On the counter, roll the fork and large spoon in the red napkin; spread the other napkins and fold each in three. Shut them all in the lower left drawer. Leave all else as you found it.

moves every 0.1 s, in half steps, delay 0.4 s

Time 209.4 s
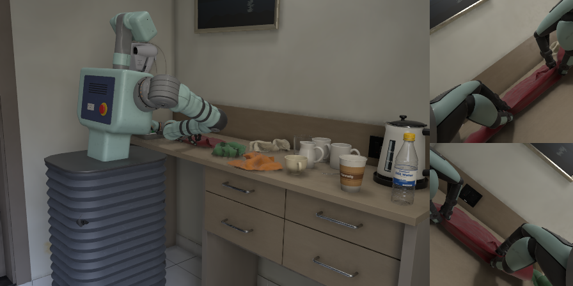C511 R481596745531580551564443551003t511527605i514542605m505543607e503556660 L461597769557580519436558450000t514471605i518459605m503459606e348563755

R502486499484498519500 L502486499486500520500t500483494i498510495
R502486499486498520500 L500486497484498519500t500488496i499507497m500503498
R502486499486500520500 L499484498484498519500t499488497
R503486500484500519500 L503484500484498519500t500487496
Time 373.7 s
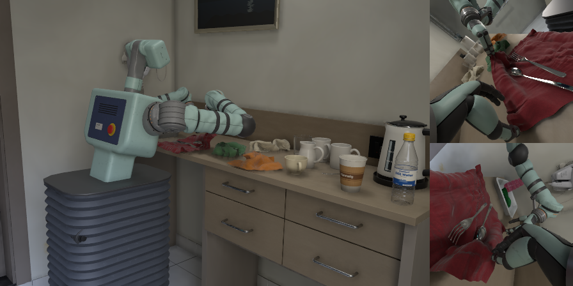C511 R495580741525593528437494578000t514535604i518542605m504536604e530559648 L475589784500600500429499570051t513492604i518429605m503429606e395560773

L500522497
L499520496
L497518497
L499516498
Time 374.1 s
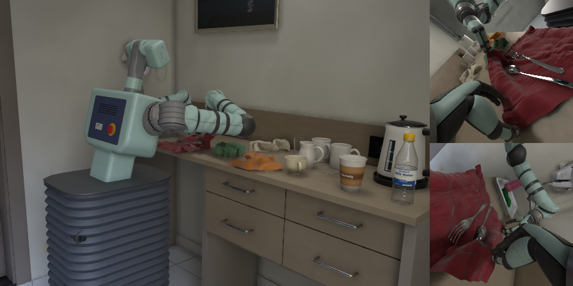C511 R495580741525593528437494578000t514535604i518542605m504536604e530559648 L475592784500600500429499570051t513492604i518429605m503429606e395562773

L500512497
L500504497
Lm500499500
hold
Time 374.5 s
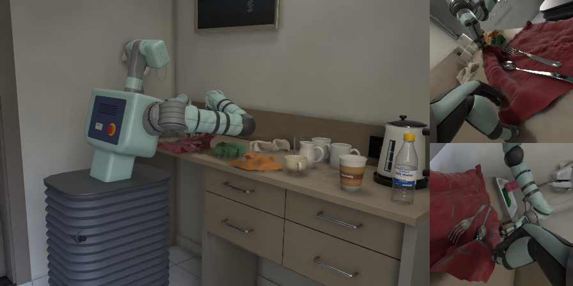C511 R495580741525593528437494578000t514535604i518542605m504536604e530559648 L474598784500600500429499570051t513492604i518429605m503429606e395565772

hold
Lt500495500i500505500m500505500
hold
Lt500495500i500505500
Lt500495500i500505500m500505500
Lt500496500i500505500m500505500
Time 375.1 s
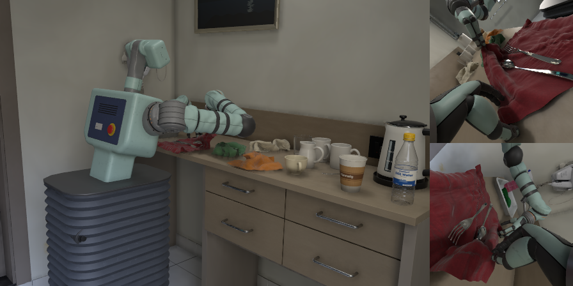C511 R495580741525593528437494578000t514535604i518542605m504536604e530559648 L475599784500600500429500570051t513492604i518429605m503430605e395566772

Lt500496500i500505500
Lt500496500i500505500m500505500
Lt500496500i500505500m500504500
Lt500496500i500505500m500504500
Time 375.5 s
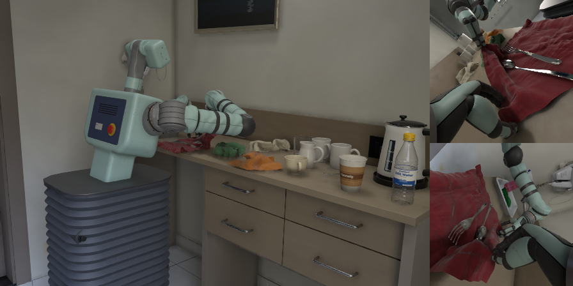C511 R495580741525593528437494578000t514535604i518542605m504536604e530559648 L475599784500600500429500570041t513487604i518433605m503434605e395566772

Lt500496500i500505500m500504500
Lt500496500i500505500m500504500
Lt500496500i500506500m500504500
Lt500496500i500506500m500504500
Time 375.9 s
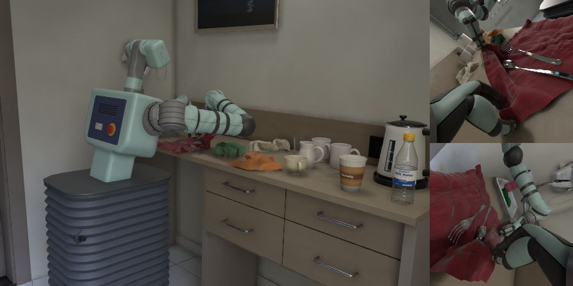C511 R495580741525593528437493578000t514535604i518542605m504536604e530559648 L475599784500600500429500570031t513482604i518436605m503441605e395566772

Lt499496500i500507499m500504500
Lt499496500i499505499m500504500
Lt500496500i499502499m500505500
Lt500496500m500505500
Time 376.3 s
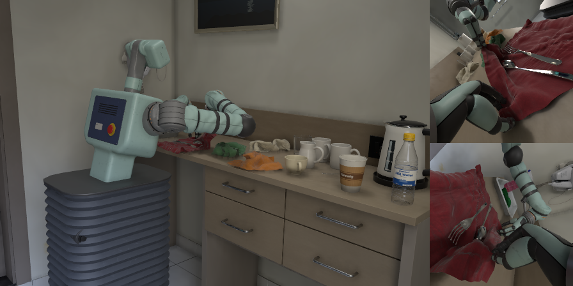C511 R495580741525593528437493578000t514535604i518542605m504536604e530559648 L475599784500600500429500570024t513479605i518438606m503445605e395566772

Lt500496500i500501500m500505500
Lt500496500i500501500m500505500
Lt500495500i501500500m500505500
Lt500495500i500500499m500505500
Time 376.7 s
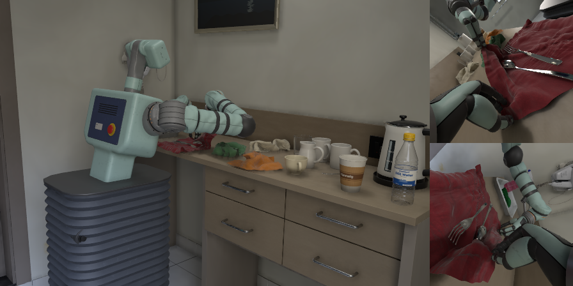C511 R495580741525593528437493578000t514535604i518542605m504536604e530559648 L475599784500600500429500570016t513474605i518441605m503450605e395566772

Lt500495500m500505500
Lt500495500m500501500
L497502500t500494500i500498501
Lt500494499
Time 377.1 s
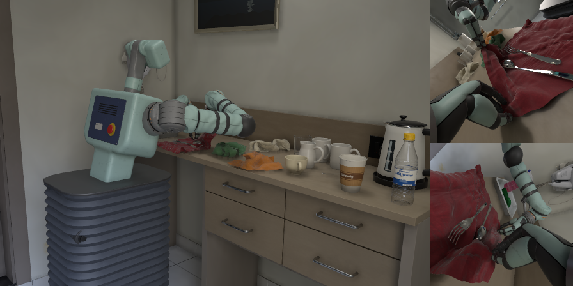C511 R495580741525593528437493578000t514535604i518542605m504536604e530559648 L475599784500600500429500570010t513470605i518440605m503454605e395566772

Lt500493499m500502499
Lt501488495i500507499m500506497
Lt502479490i499513497m501510496
Lt503471485i499519494m501514494
